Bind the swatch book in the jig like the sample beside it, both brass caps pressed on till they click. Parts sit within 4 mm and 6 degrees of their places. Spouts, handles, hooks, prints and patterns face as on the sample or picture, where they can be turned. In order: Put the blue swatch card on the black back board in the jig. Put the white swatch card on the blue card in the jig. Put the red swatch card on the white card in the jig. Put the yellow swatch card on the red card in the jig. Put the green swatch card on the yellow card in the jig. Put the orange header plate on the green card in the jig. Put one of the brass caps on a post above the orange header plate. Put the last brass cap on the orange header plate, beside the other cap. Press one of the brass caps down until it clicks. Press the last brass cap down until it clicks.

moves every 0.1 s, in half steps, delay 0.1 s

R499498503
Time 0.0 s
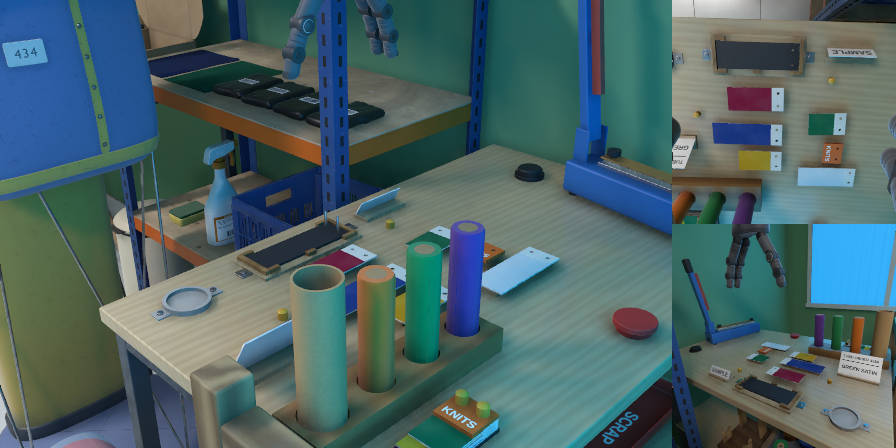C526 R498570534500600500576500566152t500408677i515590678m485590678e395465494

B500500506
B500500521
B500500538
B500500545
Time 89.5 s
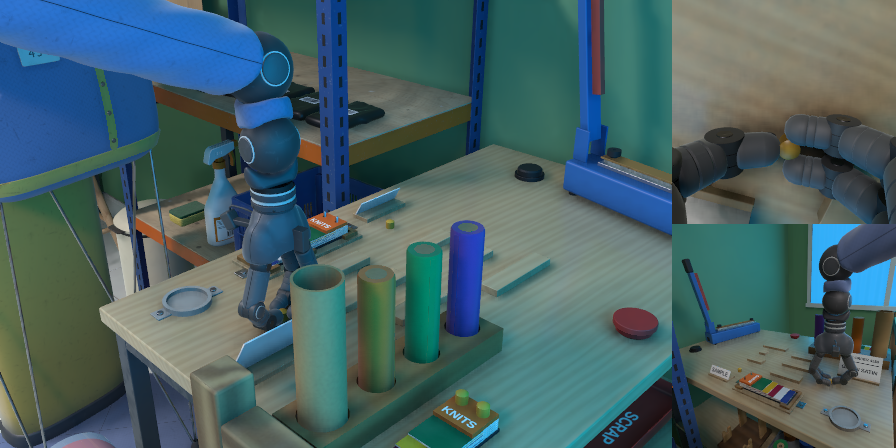C526 R475651481500600500553500585001t500486658i515510660m485510660e385519439

R504442522
R510440541500502500500
R514458570500504500500e531478524
R520478591500506500500e549488532
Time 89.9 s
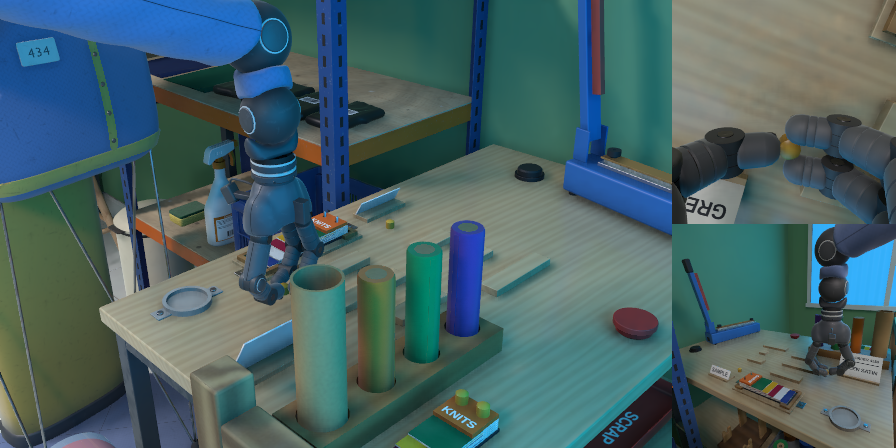C526 R476641485501600500554500584001t500486658i515510660m485510660e384514441

R523492603500508500500e559500535
R522496605500508500500e561508536
R521496608500508500500e563508540
R521498608500508500500e564508544
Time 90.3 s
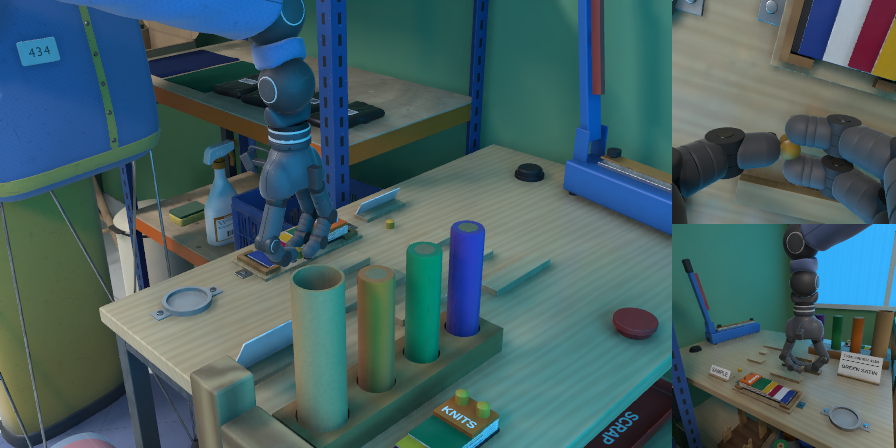C526 R481638505501600500558500582001t500486658i515510660m485510660e396512449

R523498607500508500500e566508547
R523498607500508500500e564510548
R522498605502506499500e563512551
R520500600503506501500e558512550
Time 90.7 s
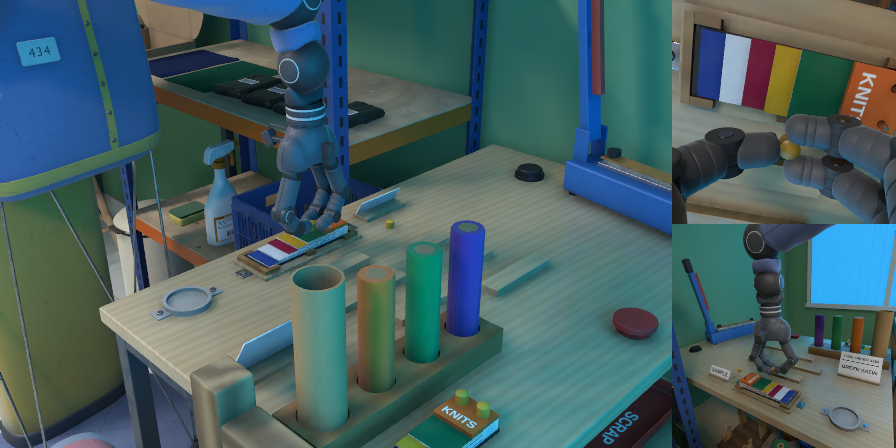C526 R485638528500600499563500578001t500486658i515510660m485510660e411513460

R516500580500506500500
R512502558500504500500
R507502534
R503504518502502499500
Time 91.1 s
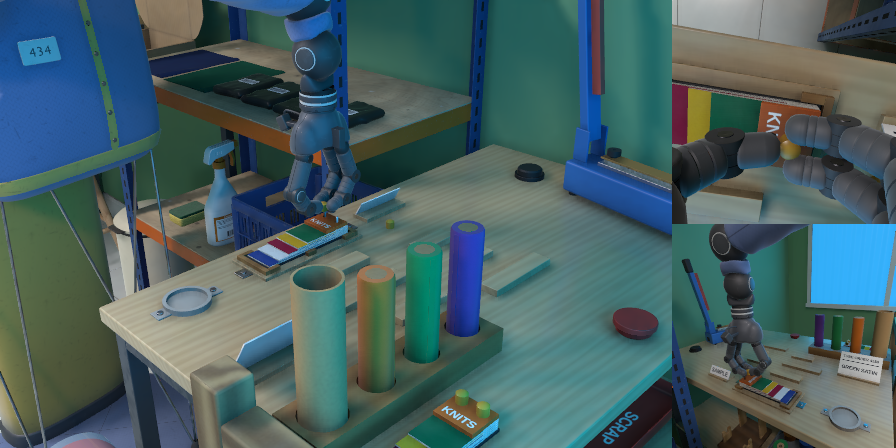C526 R489639545500600499566501575001t500486658i515510660m485510660e421514470

hold
hold
hold
R499500503
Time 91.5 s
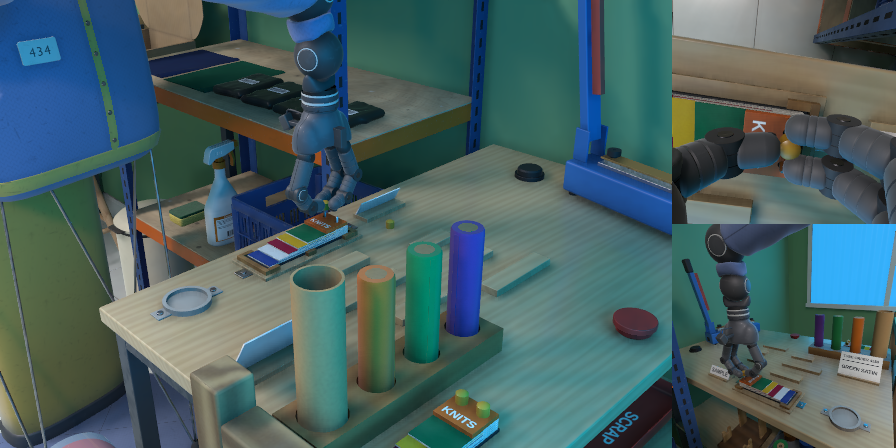C526 R489639547500600500567500575001t500486658i515510660m485510660e423515470

R499504503
R498508501
R499508503
R499508503
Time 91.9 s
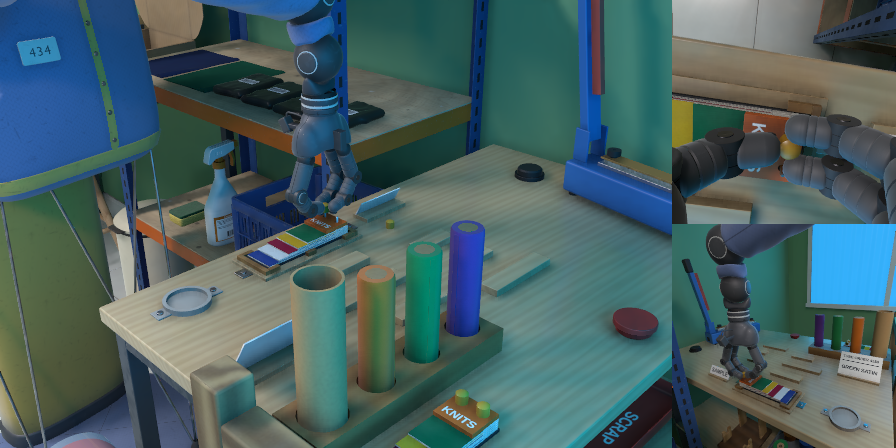C526 R489641547500600500567500575001t500486658i515510660m485510660e423516470

R501508502
R501506502
hold
hold
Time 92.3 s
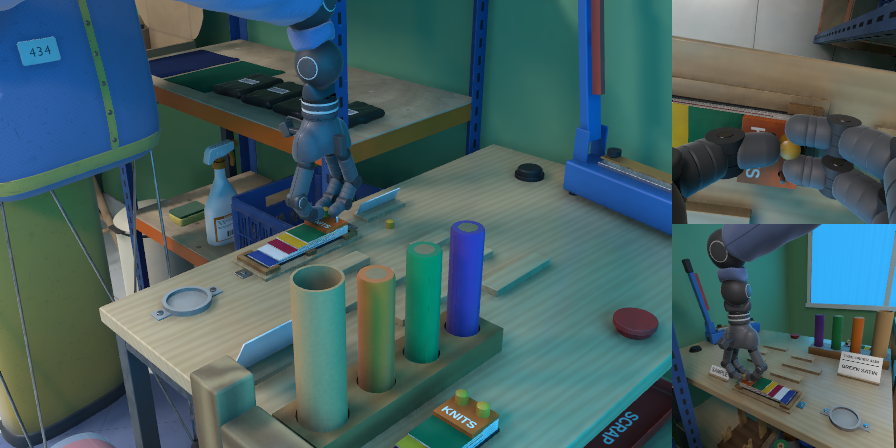C526 R489643547500600500567500575001t500486658i515510660m485510659e423518470

hold
R499498503498500501500t500500499i500501500m500501500
Rt500496500i500506500m500505500
Rt500493500i500509500m500508500
Ri500508500m500508500
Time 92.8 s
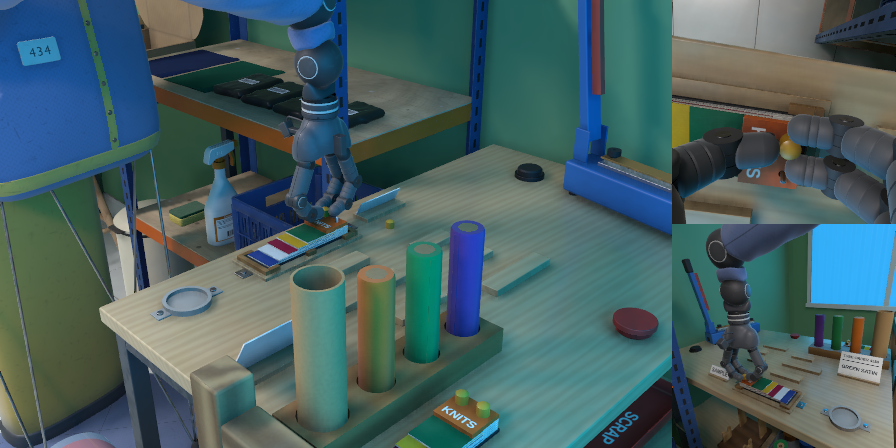C526 R489643547500600500567500575006t500484658i515513660m485513659e423517471

hold
hold
hold
R501496504
R503484503500502500500
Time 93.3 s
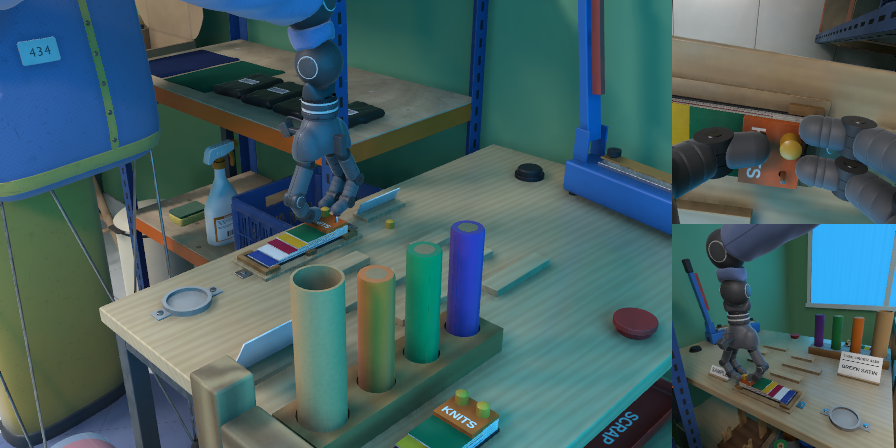C526 R489643547500600500567500575018t500479658i515519660m485520660e424517471

R508474503500506500500
R519476503500514500500
R530486505500522500500
R540494508500530500500e519504521
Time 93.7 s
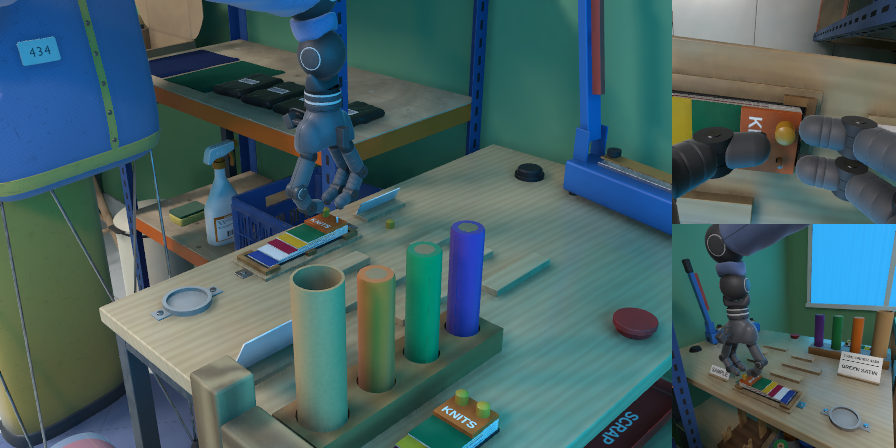C526 R491639547500600500570500571018t500479658i515519660m485520660e424516471

R546498508498534501500e521486532
R548496507497536499500e521478537
R549496509499536498500e523496532
R550496506499536498500e523510525
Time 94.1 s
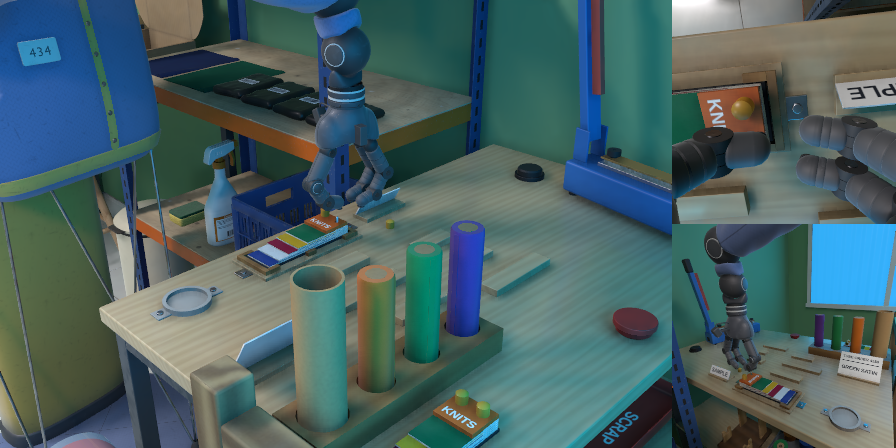C526 R501638549499600499585501552018t500479658i515519660m485520660e428513478

R548500507500536500500e524520523
R545498506500536500500
R542500507499532498500
R532508505499524498500
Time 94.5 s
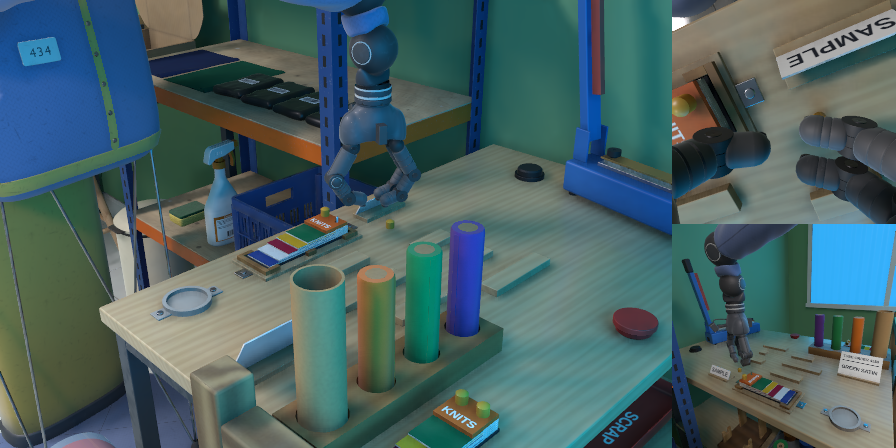C526 R511638549499600500596501527018t500479658i515519660m485520660e433516483

R520514503499514498500
R510514503499506498500
R503510503
R499506503
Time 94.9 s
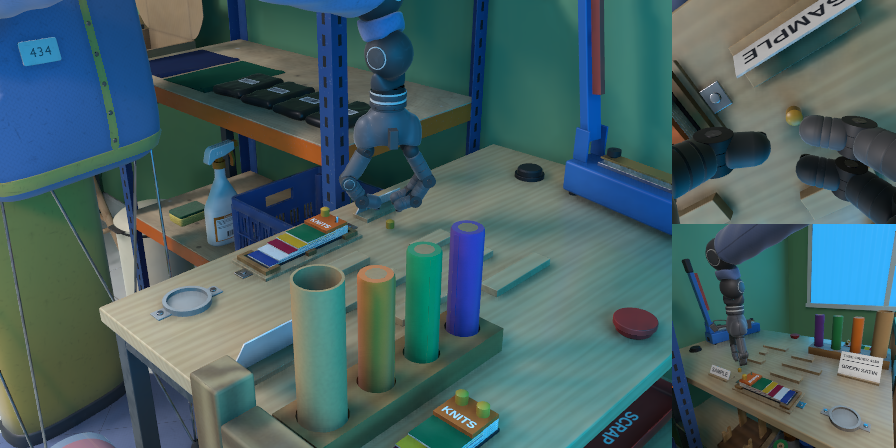C526 R516641550499600500599501515018t500479658i515519660m485520660e436520485

hold
hold
hold
R500508506
R501518513
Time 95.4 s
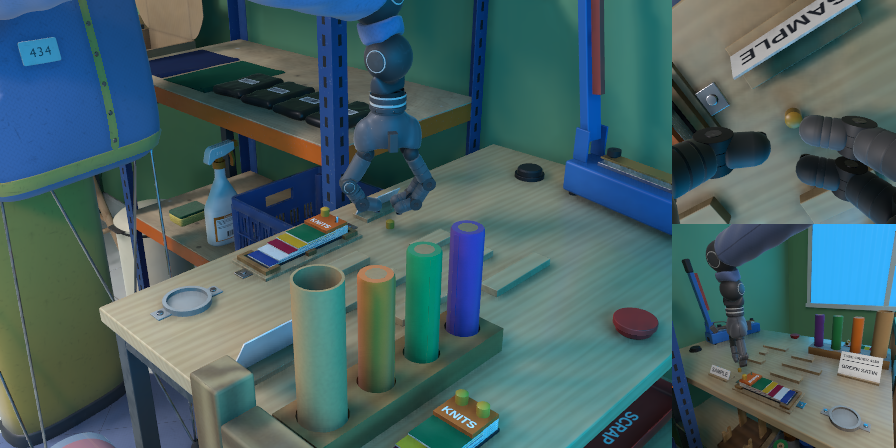C526 R516642550500600500599500515018t500479658i515519660m485520660e436521485

R501526514500502500500
R502528510e513520510
R500526506
R500522504
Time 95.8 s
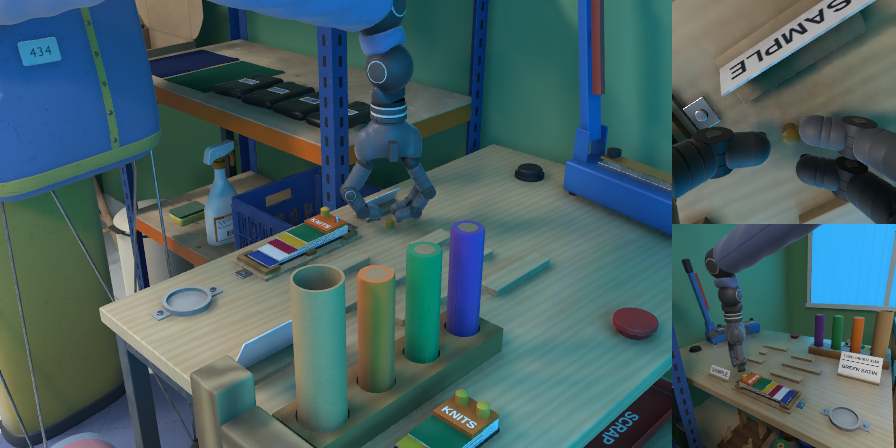C526 R517647552499600500599501514018t500479658i515519660m485520660e438524487

R499516503
R499508503
R499502503
hold
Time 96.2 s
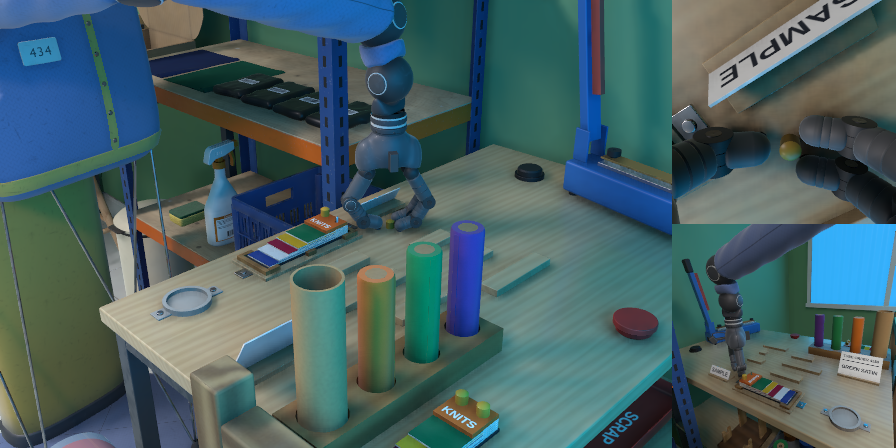C526 R517651552500600500599500514018t500479658i515519660m485520660e439527487

Ri500500501m500500501
Rt500500501
Rt500505501i500496501m500496501
Ri500495500m500495500
Ri500495500m500495500
Rt500504500i500495500m500495500
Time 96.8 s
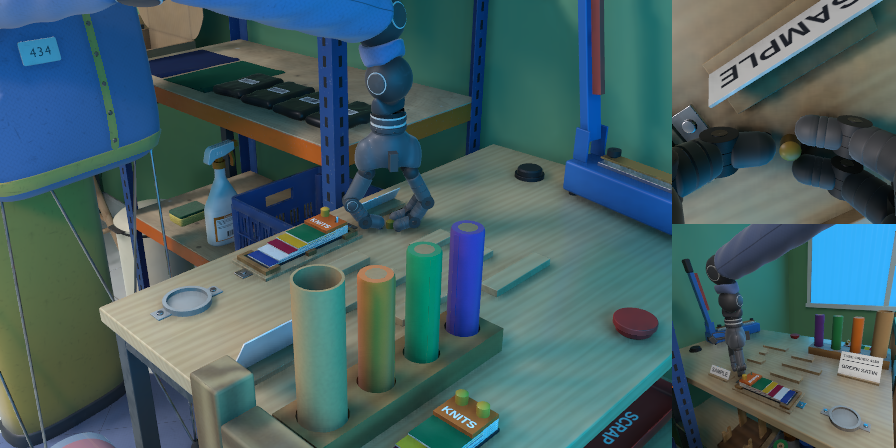C526 R517651552500600500599500514010t500483659i515516660m485516660e439527487

Ri500495500m500495500
Rt500503500i500495500m500495500
Rt500498500i500495500m500501500
Rt500499500i500499500m500499500
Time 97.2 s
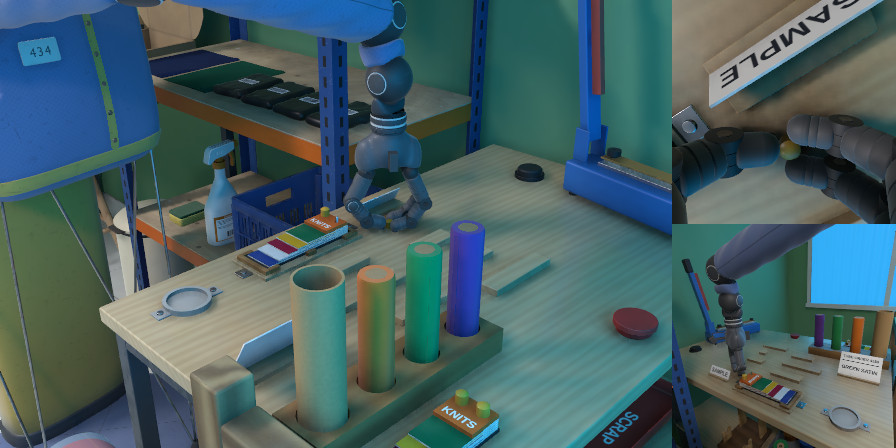C526 R517651552500600500599500514003t500486659i515511660m485512660e439527487

Rt500501499i500499499m500499499
Rt500503499m500497499
R498498501i500499499
R498484501t500503499
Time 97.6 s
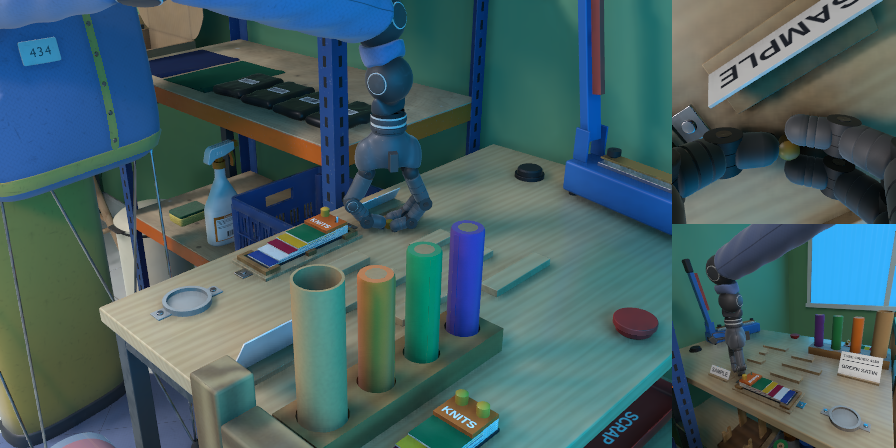C526 R517651552500600500599500514003t500486658i515510659m485511660e439527487

R498466501
R489448498500496500500
R474444493500494500500e479462485
R454454481500490500500e467460470
